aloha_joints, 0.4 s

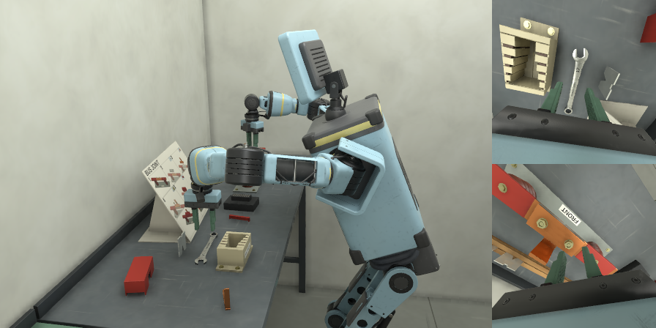R joints 130 68 -99 84 96 -97 140, 503 -493 177, 1 1 -100, -83 56 -1, 31. L joints 135 46 -118 105 -77 75 146, 491 248 102, 0 0 -100, 100 4 0, 43. Torso joints 444. Base. Camera 12 1521 724, 24 -93 -29, -97 -24 -4
[2.352, 0.795, -2.064, 1.826, -1.351, 1.311, 2.548, 0.39, 2.265, 1.186, -1.733, 1.463, 1.677, -1.687, 2.439, 0.28, 0.444, 0.000, 0.000, 0.000]

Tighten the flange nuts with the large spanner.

[2.265, 0.780, -2.123, 1.786, -1.420, 1.196, 2.554, 0.39, 2.316, 1.254, -1.686, 1.678, 1.710, -1.769, 2.046, 0.56, 0.444, 0.000, 0.000, 0.000]
